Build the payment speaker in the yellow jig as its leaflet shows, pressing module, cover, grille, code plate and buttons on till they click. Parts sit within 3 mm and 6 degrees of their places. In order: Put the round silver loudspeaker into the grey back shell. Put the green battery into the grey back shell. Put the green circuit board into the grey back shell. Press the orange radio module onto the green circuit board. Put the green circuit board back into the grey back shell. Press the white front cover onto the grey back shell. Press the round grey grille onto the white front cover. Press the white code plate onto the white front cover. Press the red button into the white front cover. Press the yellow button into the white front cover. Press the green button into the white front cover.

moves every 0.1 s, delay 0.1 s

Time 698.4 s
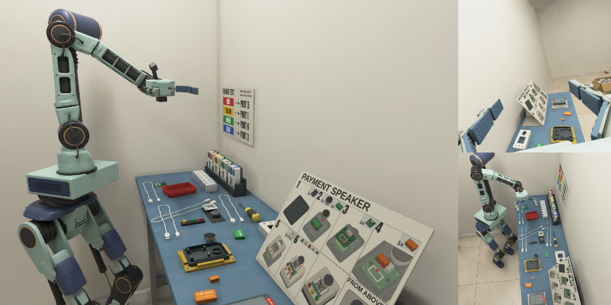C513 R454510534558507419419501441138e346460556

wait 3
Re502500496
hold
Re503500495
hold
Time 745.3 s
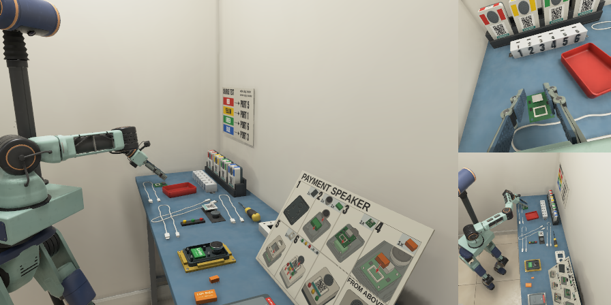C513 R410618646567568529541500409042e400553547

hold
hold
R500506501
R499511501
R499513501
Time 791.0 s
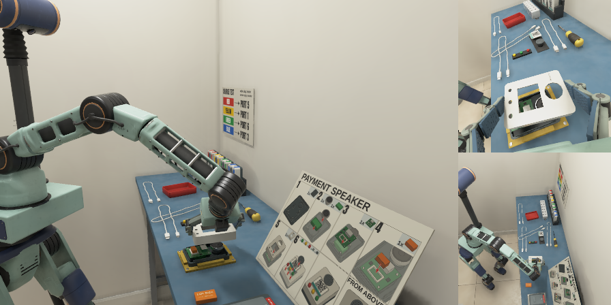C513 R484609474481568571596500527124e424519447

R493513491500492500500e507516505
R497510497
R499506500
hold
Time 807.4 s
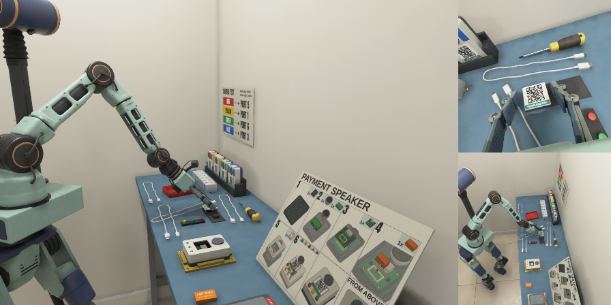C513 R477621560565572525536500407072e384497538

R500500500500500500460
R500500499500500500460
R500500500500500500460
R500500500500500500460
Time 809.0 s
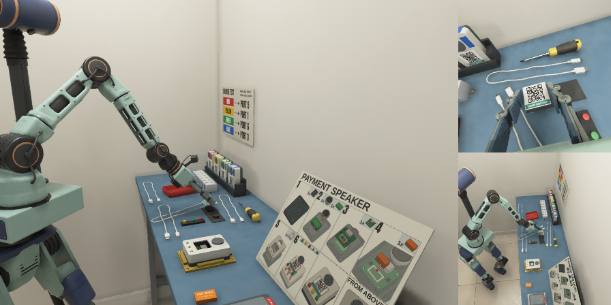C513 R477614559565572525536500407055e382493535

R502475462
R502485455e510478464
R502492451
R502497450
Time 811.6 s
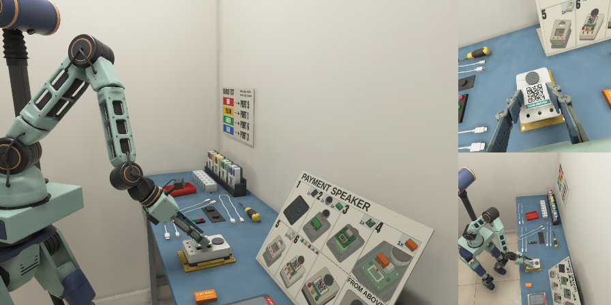C513 R476611469564572525536500407055e404483481

R501505501
R501505501
R501505501
R501504500
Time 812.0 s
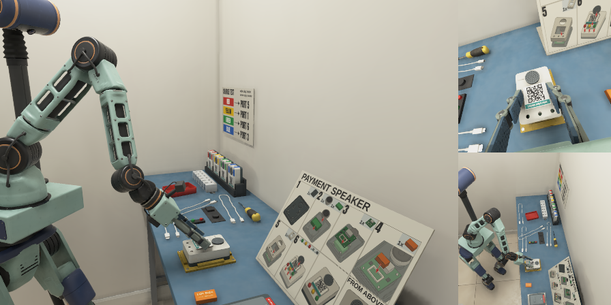C513 R477613469565572525536500407055e405484482

R500505500
R500507501
R500509501
R501501500
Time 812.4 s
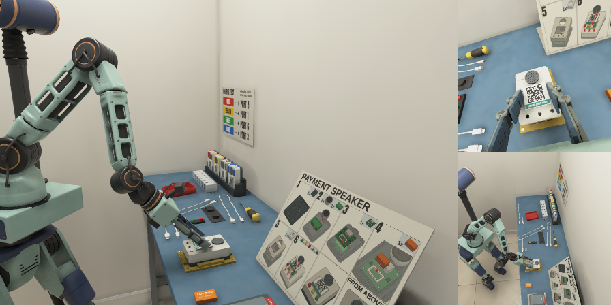C513 R477613469565572525535501406055e406485482

hold
hold
hold
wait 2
R500501501499500500515
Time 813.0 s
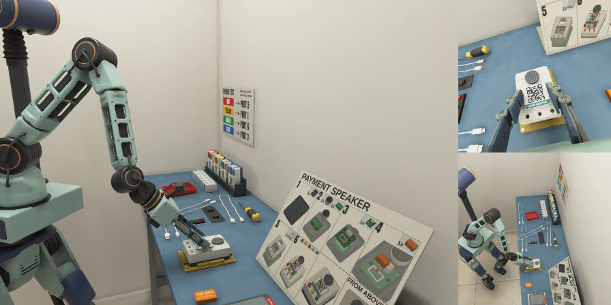C513 R477613469565572525536501407055e406485481

R500501501499500499509
hold
R500500499500500500500
hold
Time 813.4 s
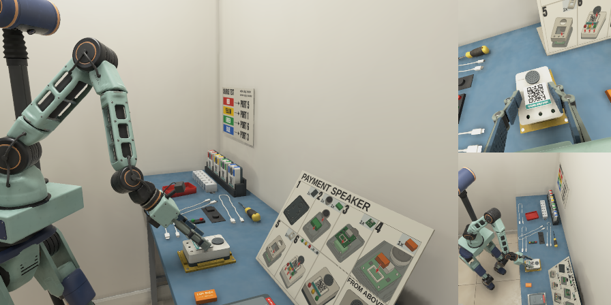C513 R477613469565572525536500407064e406485482

hold
hold
R501496500
R500490503
R499486513500497500500
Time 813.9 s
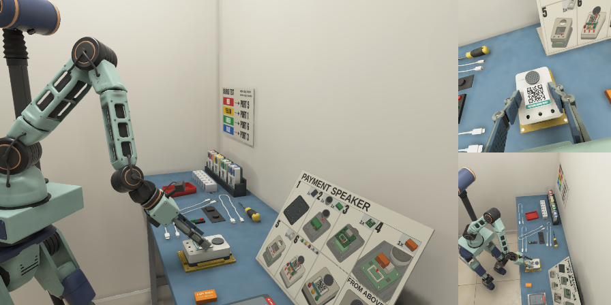C513 R477612469565572525536500407064e406484482

R496486526500494500483
R495489539500492500500
R494494549500490500465
R494498552500488500500
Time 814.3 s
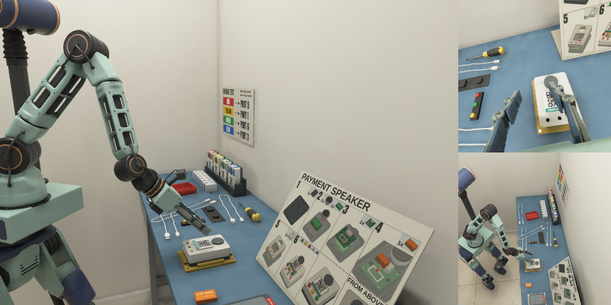C513 R475607482562572531544500410064e400479484

R493499552500487500500
R493499552500487500500
R493500553501487500500
R493502552501487500500
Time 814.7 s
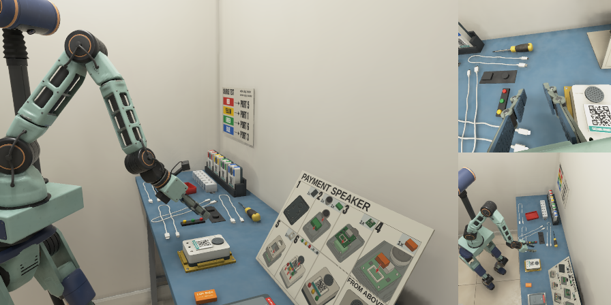C513 R473606505555572542560500420034e397478490

R493505551500488500500
R494509547500489500500
R494514540501491500500
R496519527501493500500
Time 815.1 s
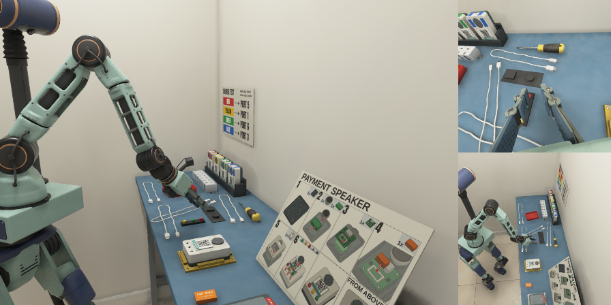C513 R471610527547572551573500432029e398481496

R497521515500494500500
R499516505
R500509501
R500503500
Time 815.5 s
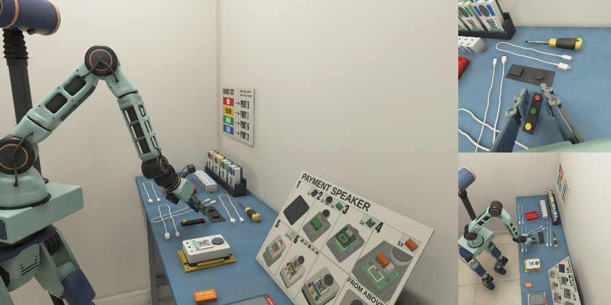C513 R470617533544572554578500437029e404487501

R500501499
hold
hold
R500504500
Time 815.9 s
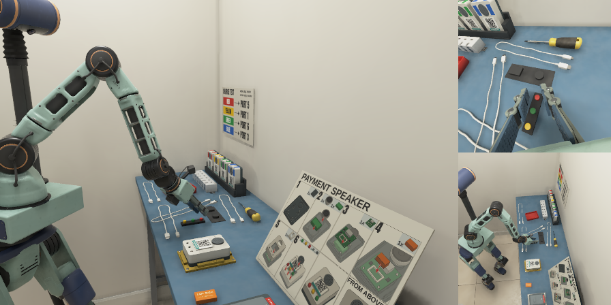C513 R470618533544572554578500437029e404488501

R500509500
R501510500
R501508500
R500506499
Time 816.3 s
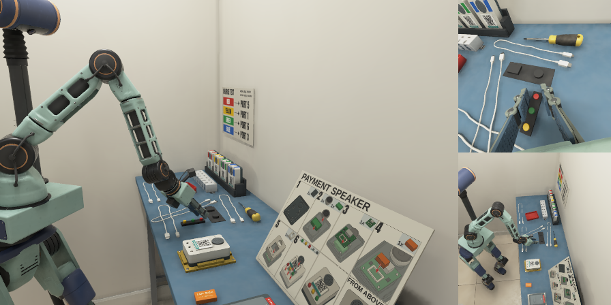C513 R471621533544572554578500437029e406490502

R500504500
R500502500
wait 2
R500500500500500500471
hold
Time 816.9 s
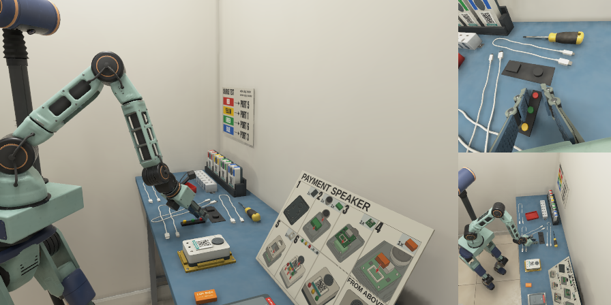C513 R471622533544572554578500437029e407491502

hold
hold
hold
hold
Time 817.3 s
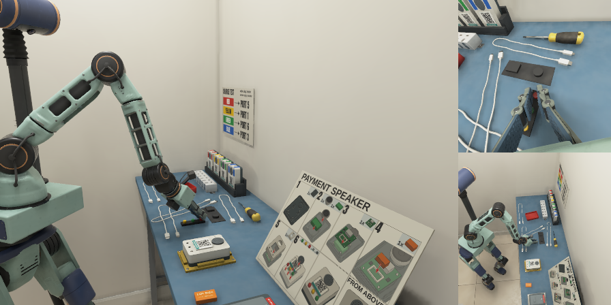C513 R471622533544572554578500437012e407491502

hold
hold
R500494500
R500487499
R499477495
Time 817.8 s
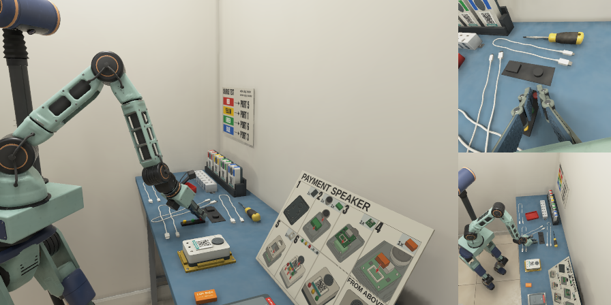C513 R471622533544572554578500437011e407491502

R499470489e481478488
R500468475
R499473462
R499482452
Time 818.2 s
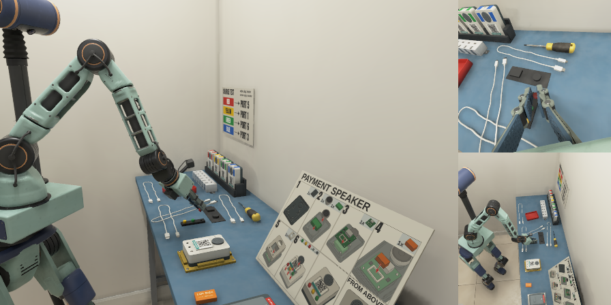C513 R470611529544572554578500437011e399482497

R498492448
R498498446
R498500447
R498501447
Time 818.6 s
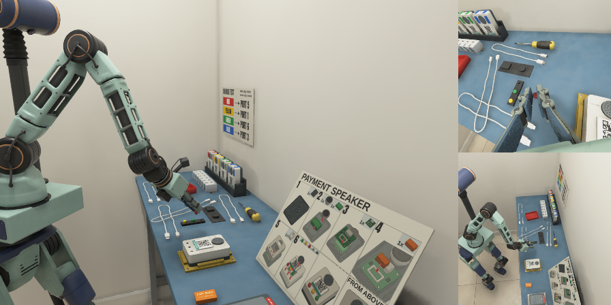C513 R468605505544572554578500437011e398479486

R498501446e510506481
R498503450e511508483
R498505455e512509482
R499508464e512510484
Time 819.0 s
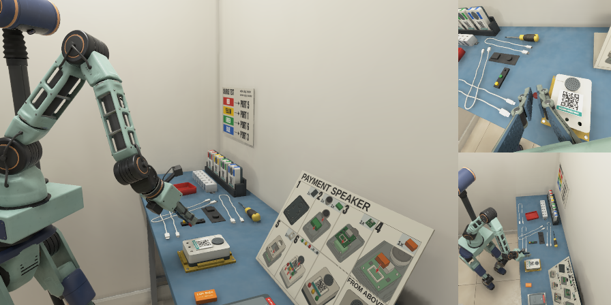C513 R466605482544572554578500437011e402481477

R499510475e512510488
R499510487
R500507496
R500504500
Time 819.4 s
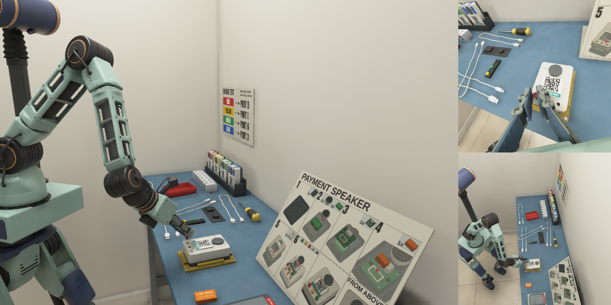C513 R465609470543572554578500437011e407485471

hold
hold
hold
hold
R500501501500501500500
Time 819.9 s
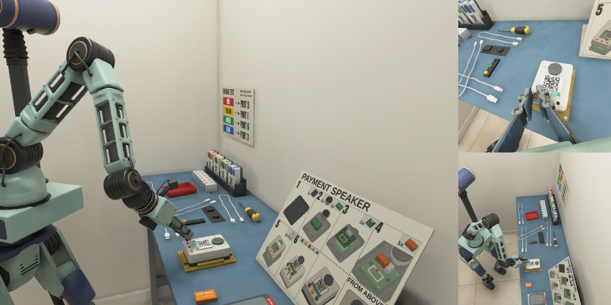C513 R465610470544572554578500437011e407486471

R500503502
R500504502
R500505501
R500506501
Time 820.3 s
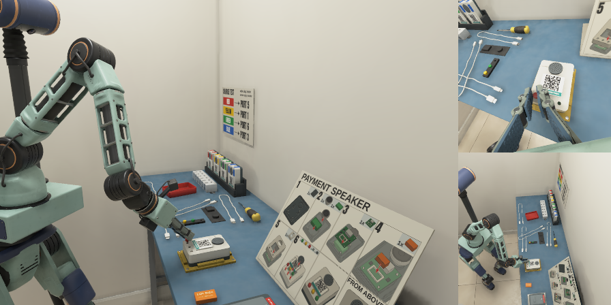C513 R466611471544572554577500436011e408486471

R500506500
R500506500
R500506500
R500508500
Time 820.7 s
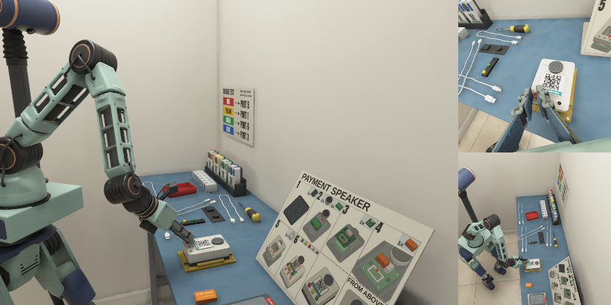C513 R466613471544572554577500436011e409488471

R501501500500500500500
hold
hold
hold
hold
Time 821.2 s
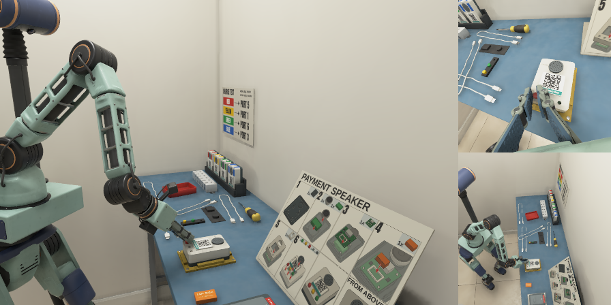C513 R465613471544571554577500436011e409488470

hold
R500501500499500500514
R500501500499500501505
hold
R500500500500500500500
hold
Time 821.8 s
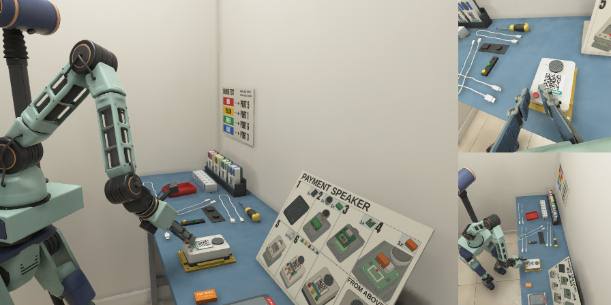C513 R465613471544572554577500436025e409488471

R501500500
hold
hold
hold
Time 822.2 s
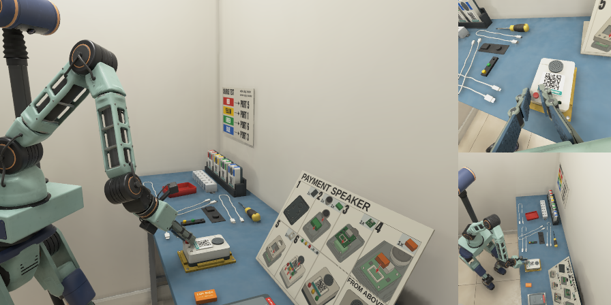C513 R466613471544572554577500436017e409488471

hold
R500494500
R499489502
R496486514
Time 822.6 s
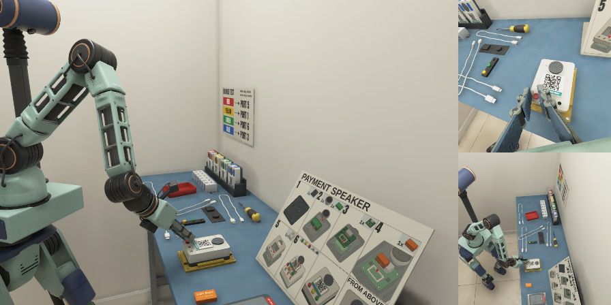C513 R466612471544572554577500436017e409487471

R494488529
R491491543
R489495550500499500512
R488498554
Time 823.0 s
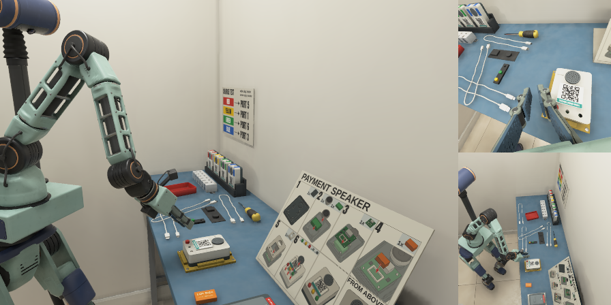C513 R464607483544572554577500436017e402481476

R488500555
R488501554e488494525
R488503554
R489507550
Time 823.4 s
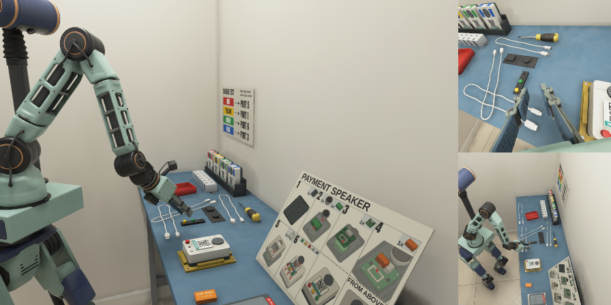C513 R459607510544572554578500437029e396477486

R491512543
R493518530
R495521517
R498517507
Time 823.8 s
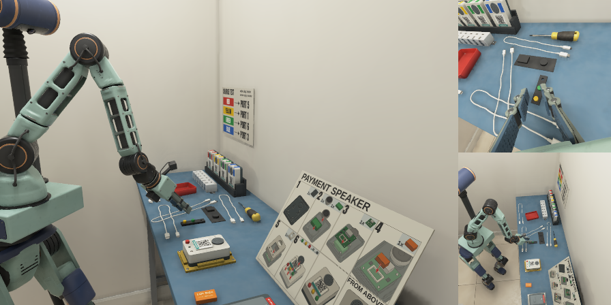C513 R456613526544572554578500437029e397479496

R500509502
R500504500
hold
hold
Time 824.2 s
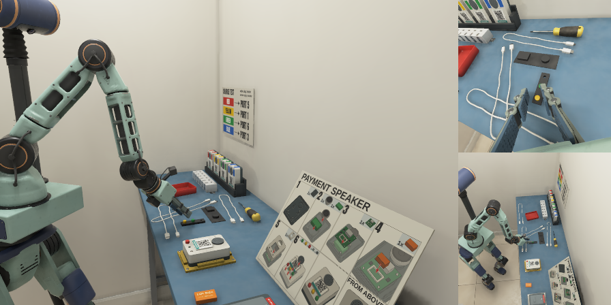C513 R456617527544572554578500437029e401483499

hold
R500504499
R500509499
R500510500
R500509500
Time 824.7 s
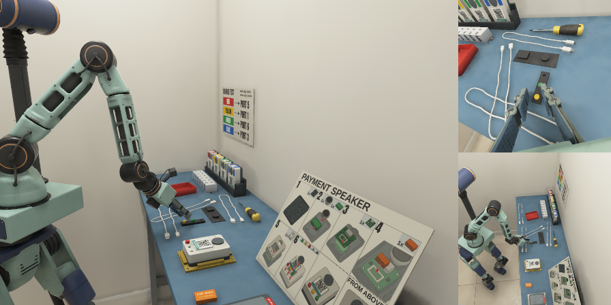C513 R456619527544572554578500437029e402485499

R500507500
R500503500
R500501500
hold
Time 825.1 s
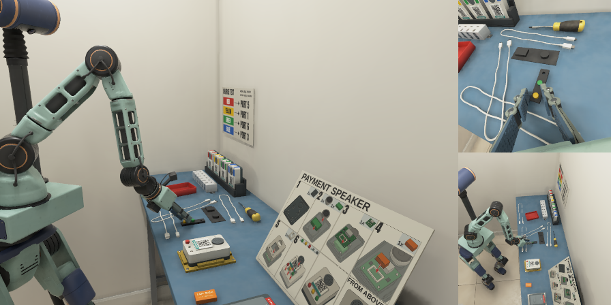C513 R456622527544572554578500437029e404487500

R500500500500500500471
hold
R500500500
hold
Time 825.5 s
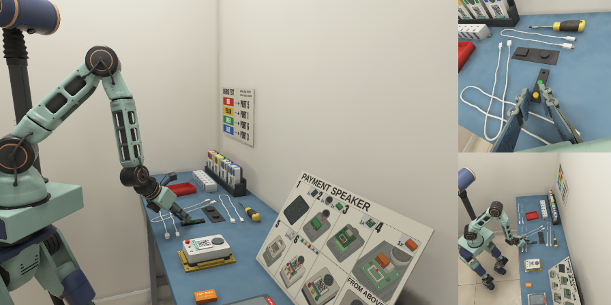C513 R456622527544572554578500437017e404487500

hold
hold
hold
hold
R500495500
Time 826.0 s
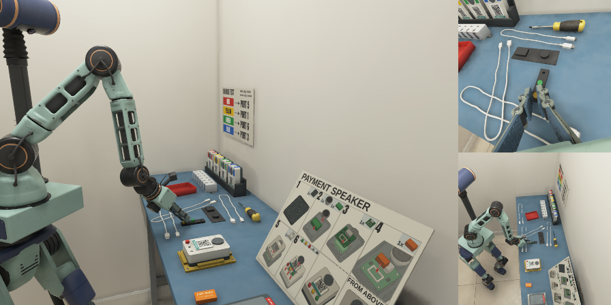C513 R456622527544572554578500437011e405487500

R500487499
R501476495
R503469489
R506469475
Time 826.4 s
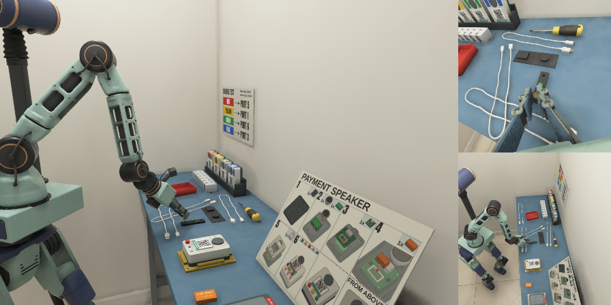C513 R456616526544572554578500437011e400483498

R510473461
R512484452
R512493449
R512498448
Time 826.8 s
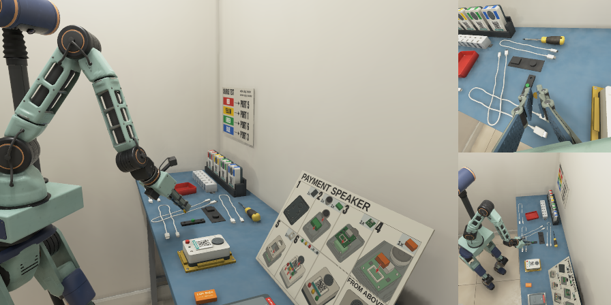C513 R459605510544572554578500437011e394475487

R512500447e513508483
R513501447e515510484
R513501447e516511481
R512502451500501500500
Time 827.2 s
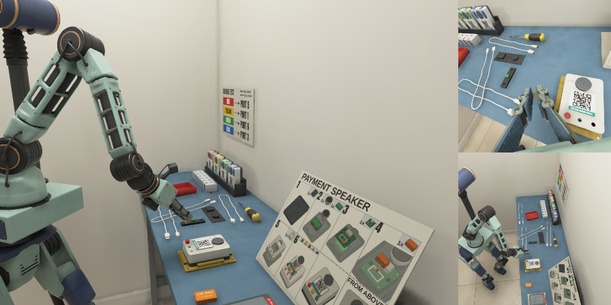C513 R463604490544572554578500437011e399479478

R510504454
R508508465
R506510476
R503510488
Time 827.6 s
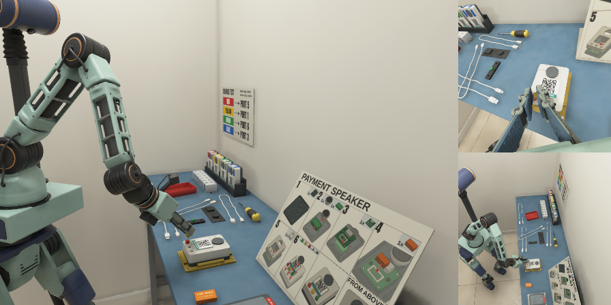C513 R467606467544572554577501437011e406484469

R501508496
hold
hold
hold
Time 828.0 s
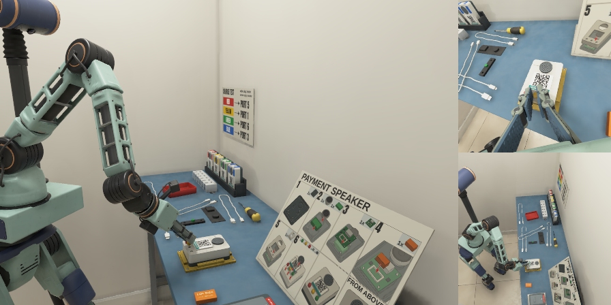C513 R468610464544572554577500437011e408487467

hold
R500501500
R500503501
R500505501
R501505502
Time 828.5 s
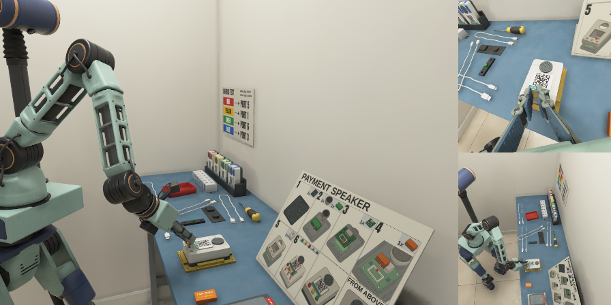C513 R468610465544572554577500437011e409487467

R501505502
R500505501
R500505500
R500506500
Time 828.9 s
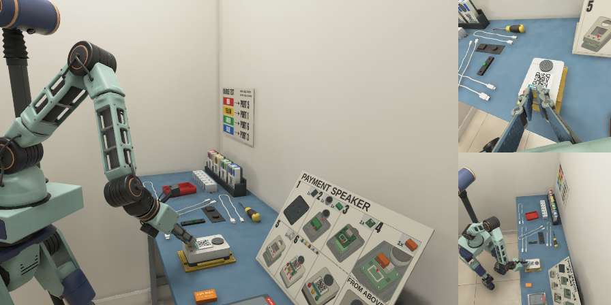C513 R468612465544572554577500437011e410489467

R500508501
R500510501
R501501500
hold
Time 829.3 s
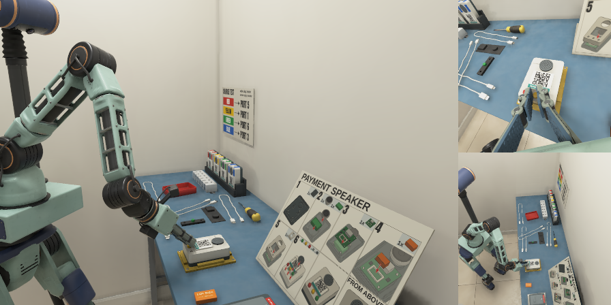C513 R468613465545571554577500437011e410489466

hold
R500501501
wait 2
R500501501500500500514
R500501501500500500506
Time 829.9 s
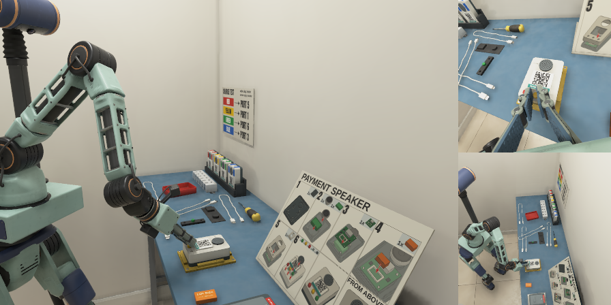C513 R468612465544572554577500436011e410489467

hold
hold
hold
hold
R500495500
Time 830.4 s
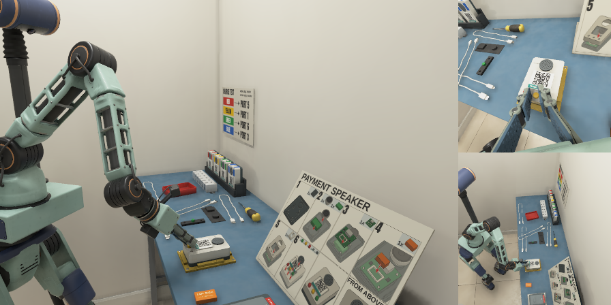C513 R468613465544572554577500436017e410489467

R500490503
R498487514
R497487528500500500512
R496490542
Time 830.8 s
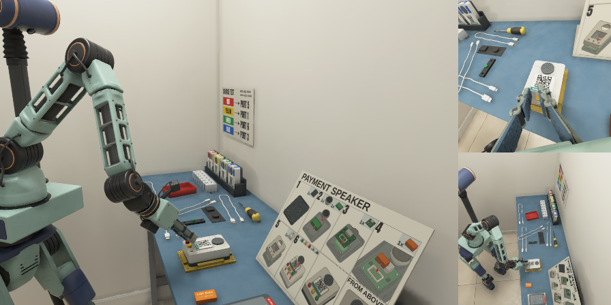C513 R468609467544572554577500436017e407486468

R494495549
R494498552
R494499554
R494500554e490494524
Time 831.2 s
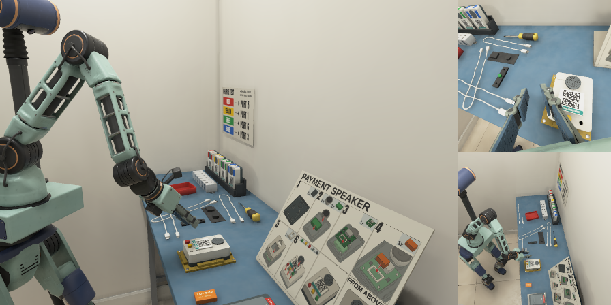C513 R466606488544572554577500436029e401480477

R493501553e491496525
R494501552500499500500
R494503552
R494509548
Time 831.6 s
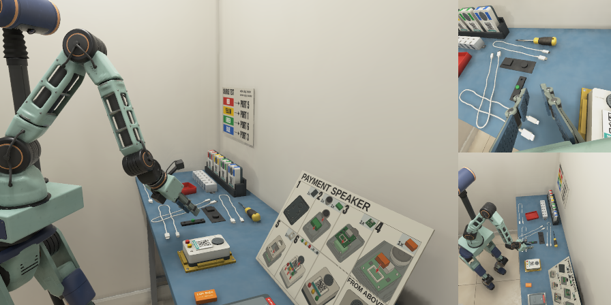C513 R464607511544572554577500437029e397478487

R495515542
R497520528
R498521515
R499516506
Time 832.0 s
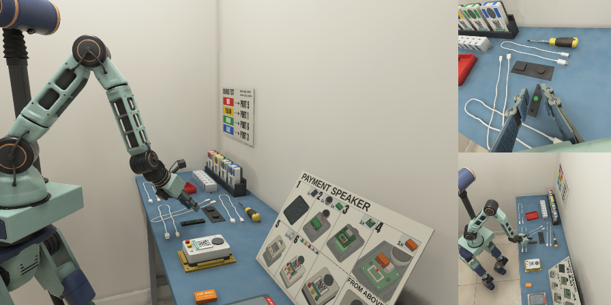C513 R463613528544572554578500437029e399481496

R500509501
hold
hold
hold
